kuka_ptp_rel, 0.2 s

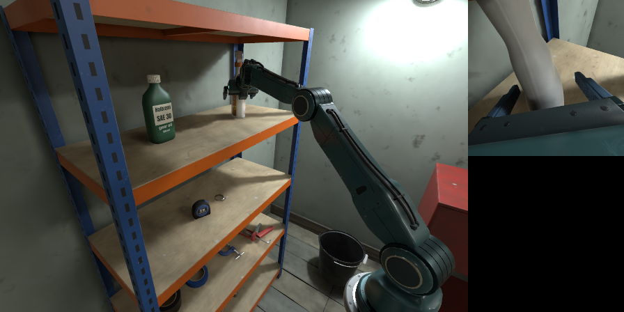R joints 21 46 39 21 35 -2, 686 -356 436, 65 -57 -51, -66 -75 0, 110. Camera 78 428 602, 57 -71 -42, -78 -63 0

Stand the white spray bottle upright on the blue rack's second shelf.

PTP_REL {A1 -0.56, A2 -4.42, A3 8.28, A4 -0.32, A5 -3.60, A6 1.63}
